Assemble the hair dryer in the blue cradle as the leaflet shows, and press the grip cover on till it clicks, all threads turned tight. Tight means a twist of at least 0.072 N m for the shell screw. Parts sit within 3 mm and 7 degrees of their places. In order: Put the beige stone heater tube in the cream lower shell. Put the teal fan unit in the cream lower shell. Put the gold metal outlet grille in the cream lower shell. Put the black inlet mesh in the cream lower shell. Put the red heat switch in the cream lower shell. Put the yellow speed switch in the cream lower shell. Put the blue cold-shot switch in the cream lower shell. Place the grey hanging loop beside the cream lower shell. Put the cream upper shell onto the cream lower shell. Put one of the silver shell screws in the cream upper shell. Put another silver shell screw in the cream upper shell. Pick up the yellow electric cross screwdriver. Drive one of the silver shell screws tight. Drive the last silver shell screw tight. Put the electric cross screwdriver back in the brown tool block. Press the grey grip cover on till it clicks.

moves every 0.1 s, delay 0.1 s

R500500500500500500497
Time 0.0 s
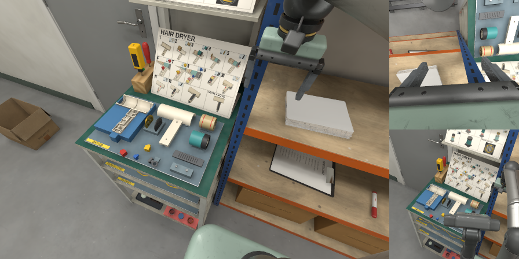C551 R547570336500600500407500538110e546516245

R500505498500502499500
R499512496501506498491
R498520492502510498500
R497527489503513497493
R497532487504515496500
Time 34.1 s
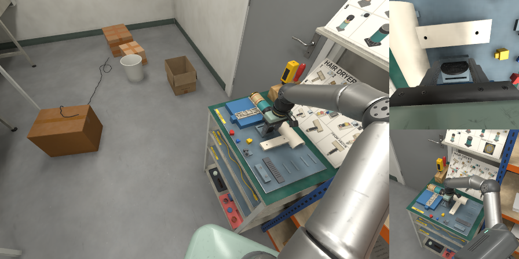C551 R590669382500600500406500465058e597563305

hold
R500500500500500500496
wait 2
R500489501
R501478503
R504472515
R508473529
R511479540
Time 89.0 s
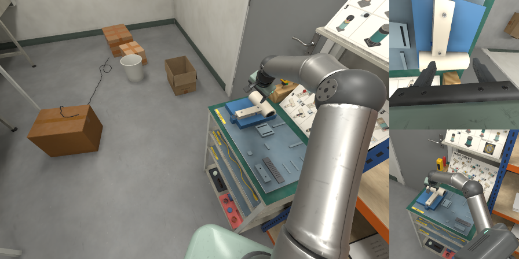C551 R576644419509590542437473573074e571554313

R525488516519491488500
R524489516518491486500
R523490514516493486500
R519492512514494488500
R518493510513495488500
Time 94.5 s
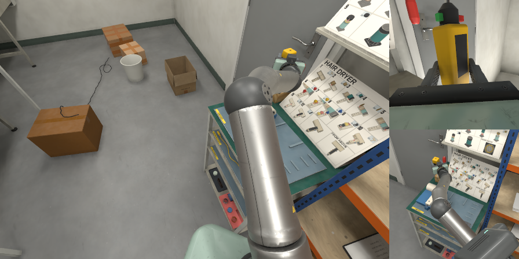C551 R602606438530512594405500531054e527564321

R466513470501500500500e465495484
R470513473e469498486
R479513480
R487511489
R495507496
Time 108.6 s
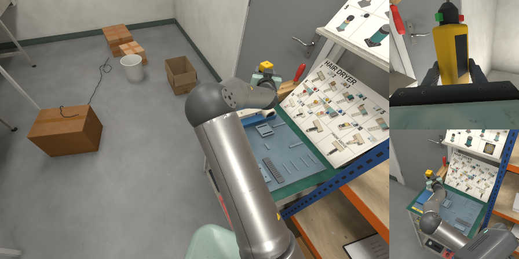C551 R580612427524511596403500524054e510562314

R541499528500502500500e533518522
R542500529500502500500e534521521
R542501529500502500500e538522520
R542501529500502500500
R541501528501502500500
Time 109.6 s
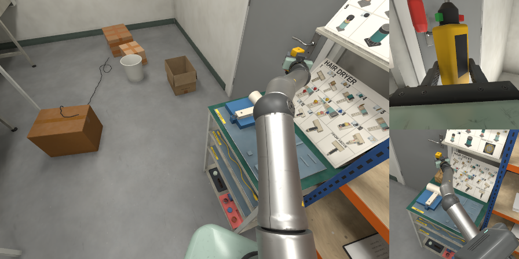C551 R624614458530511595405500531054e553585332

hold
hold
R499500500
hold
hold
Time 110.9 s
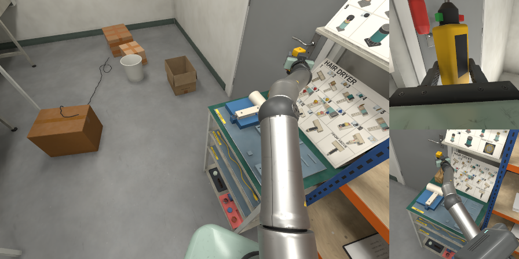C551 R626615460530510595405499530054e557588333

R500507500
R500509500
R500513500e496512503
R500517499
R499520500
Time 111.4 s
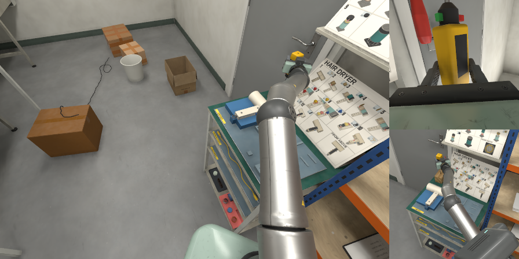C551 R626621460530511595405499530054e556592334

R500520500
R500518500
R500514499
R500508500
R500504500
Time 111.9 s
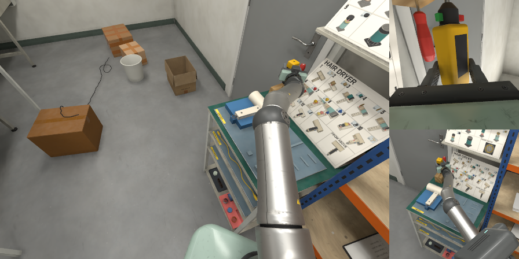C551 R626631460530510595405500530054e556599335

hold
hold
R500500500500500500519
hold
hold
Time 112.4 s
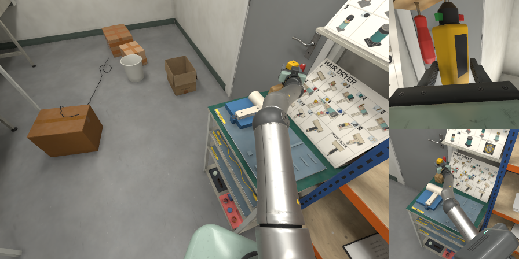C551 R626632460530510595405500530074e556599335

hold
R500500498
R496499489
R492498478
R488497465
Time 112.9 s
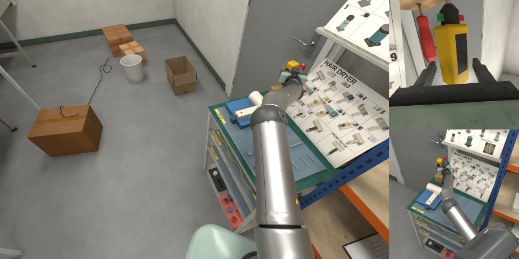C551 R624632456530510595405500530073e554597335

R486496456498500500500e462469493
R484498451493501499500
R483501450487501498500
R484504449482501497500
R484506449478501496500e478456477
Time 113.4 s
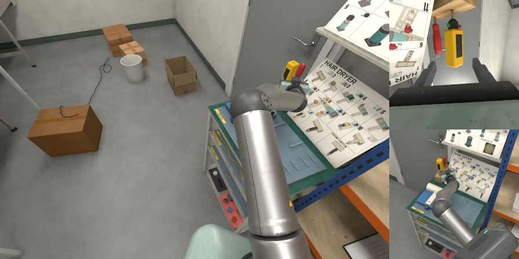C551 R616631431531522592405506531073e535578330

R485507450476500496500e484457474
R485508451476499497470
R485509452476497498500
R484510453476496500500
R487509457478496502500
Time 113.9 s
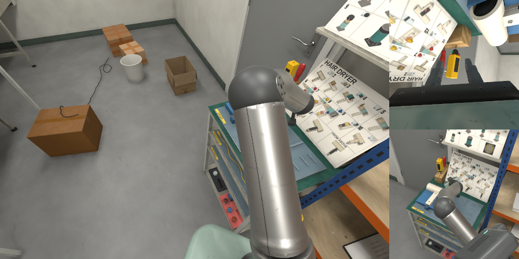C551 R608635404531557576405523522043e529554315

R488507463481495502500
R488507465482494502500e511479479
R487509461480494502500e486494491
R485512457478493503500e476501498
R485513454477493504500
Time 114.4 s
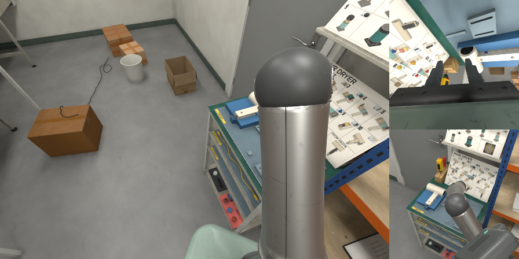C551 R600640382522582552403524502043e535539301

R486514451477492504500
R484516451477491505500
R484518451478491506500
R484521451480491506500
R484524452482491506500
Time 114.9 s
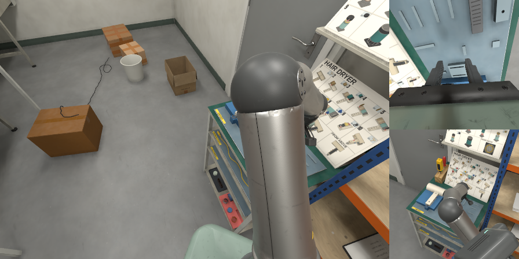C551 R591649356507598517403511478043e527540301

R486528457486492504500
R489530464491494503500
R492525475
R496518487499499501500
R498509495
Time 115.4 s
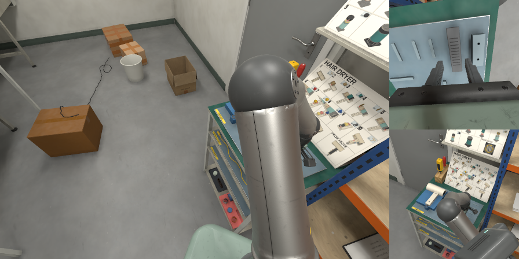C551 R584664337500600500405500467043e526543304

hold
hold
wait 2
R501500500
hold
hold
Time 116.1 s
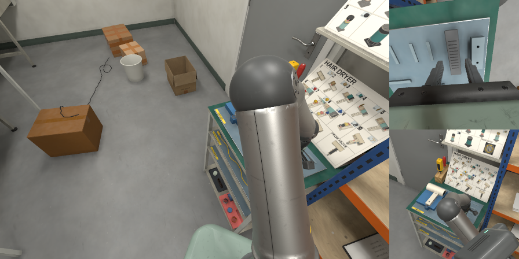C551 R584665336500600500406500467043e527544305

hold
R500508500500499500500
R500516500
R500520500500499499500e507508510
R499521499
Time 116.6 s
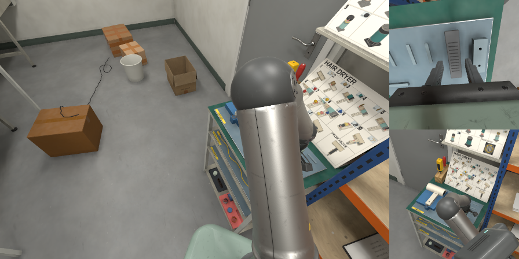C551 R584670336500600500406500466043e528545307

R499517499
R500512500
R500506500
hold
hold
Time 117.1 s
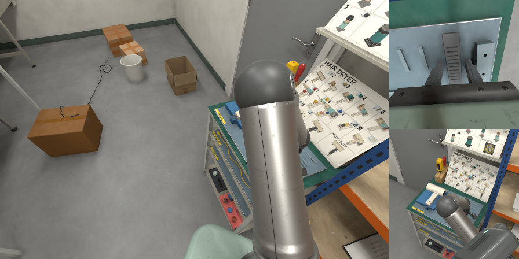C551 R584677336500600500406500466043e531549311

R500500500500500500460
R500500500500500500460
R500500500500500500468
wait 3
R499491506500497500500
R497482514500494500500
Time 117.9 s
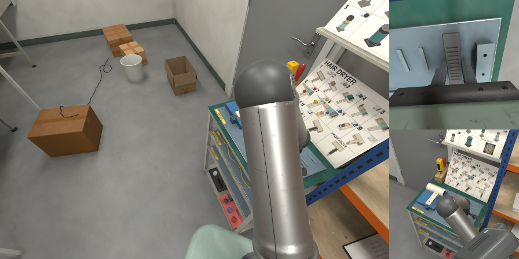C551 R584677336500600500406500466029e531549311

R495480527500486500500
R494482540500478500500
R493484546500474500500
R491486546500472500500
R492488546500472500500
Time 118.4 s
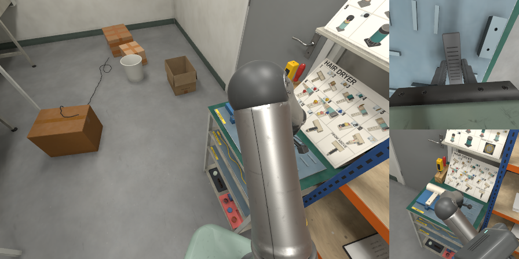C551 R581667352500600500421500438029e527549310

R492490546500472501500
R492491545500471501500
R492492545501471500500
R493493545501472500500
R492494546501472500500
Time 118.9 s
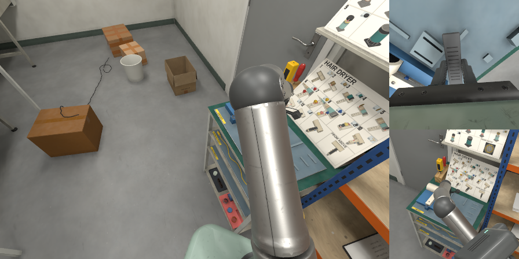C551 R577661378500600500466500406029e530555316

R492494546501472500500
R492495546501472500500e510528518
R493497545501474500500e511532519
R493500542500477500500
R495503531501484500500
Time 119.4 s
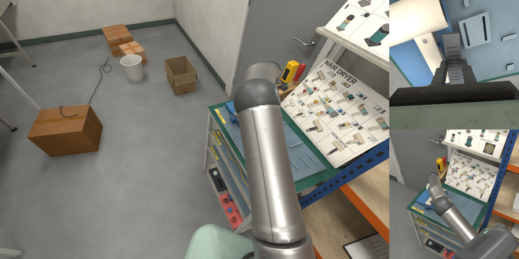C551 R573658403500600500519500402029e536569326

R497506518501492501500e503522509
R498504508501497501500
R499502503500499500500
hold
hold
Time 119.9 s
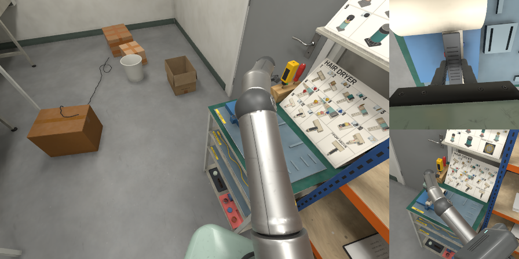C551 R571660412500600500535500406029e539580330

R499503499
R499506499
R500506499
R500506500
R500505500
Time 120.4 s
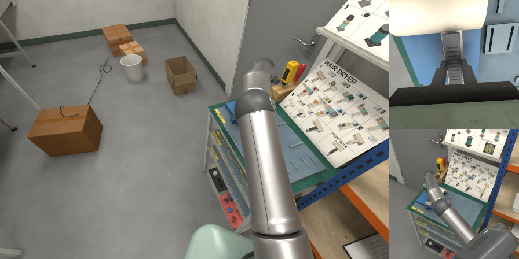C551 R571662412500600500534500406029e539580331

R500505500
R500504500
R500505500
R500507500
R500509500
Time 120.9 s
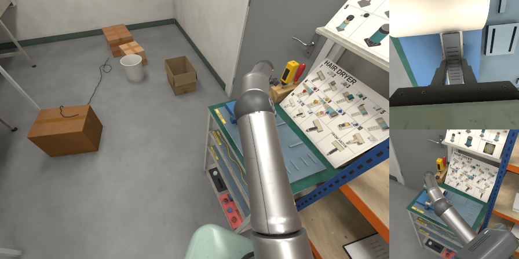C551 R571663412500600500534500406029e538581331

R500510500500500500500
R500512500
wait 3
R500509500
R500506500
R500503500
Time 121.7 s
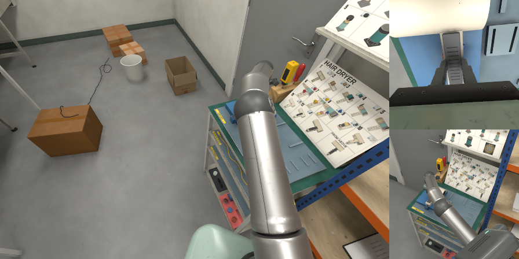C551 R571664412500600501534501406029e538581331

R500501500500500500515
hold
hold
hold
R500497500
R500489500
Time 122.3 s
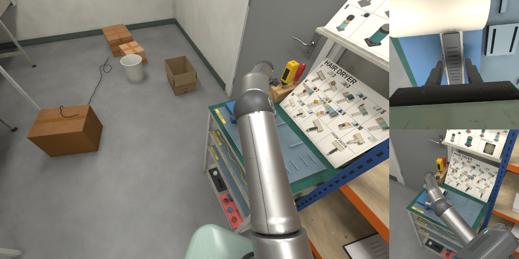C551 R571664412500600501534501406044e538581331

R500478500
R499465497
R499457493
R499455487
R497460482
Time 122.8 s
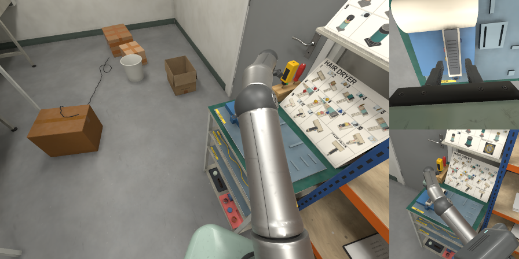C551 R571649411500600501534501406044e537573328

R497470483
R498481488
R500491494
R500497498
hold
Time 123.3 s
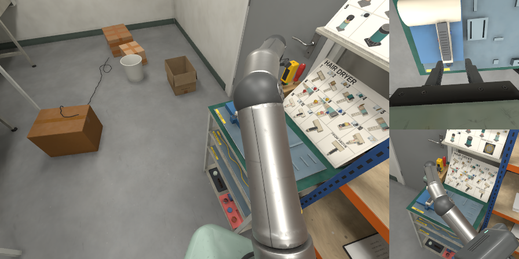C551 R570635404500600501534501406044e534562321

hold
hold
hold
hold
hold
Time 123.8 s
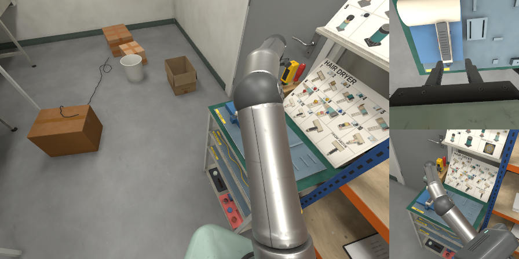C551 R570635403500600501534501406044e534562321

hold
hold
hold
hold
hold
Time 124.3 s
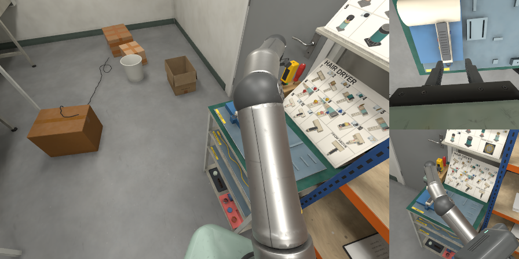C551 R570635403500600501534501406044e534562321

done
